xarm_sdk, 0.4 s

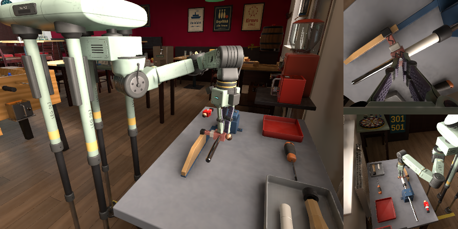R 603 10 877, 0 1 -100, 52 85 1, 8. Base. Camera 700 -639 1177, -39 85 -36, 91 41 -1
arm.set_servo_cartesian([602.8, 10.1, 877.1, 179.6, -0.1, 148.7])
arm.set_gripper_position(57)
base.move(0.0, 0.0, 0.0)

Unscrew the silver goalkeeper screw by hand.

arm.set_servo_cartesian([604.1, 15.8, 877.1, 180.0, 0.2, 201.5])
arm.set_gripper_position(38)
